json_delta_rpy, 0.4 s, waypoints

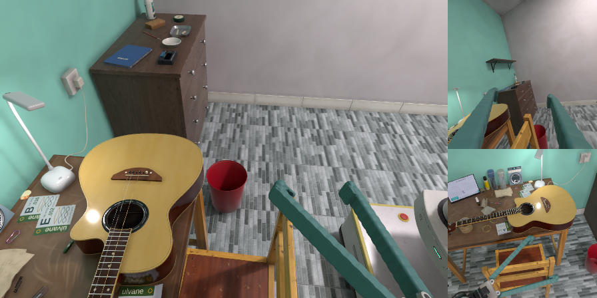R 703 200 251, 42 -90 -7, -86 -37 -36, 185. Camera 869 594 742, 7 -72 -69, -99 -10 0

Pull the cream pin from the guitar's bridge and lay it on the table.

{"arm": {"position": {"x": 84.4, "y": -29.4, "z": -5.5}, "rotation": {"roll": 0.1, "pitch": 1.6, "yaw": -6.5}, "grip": 0.68}}
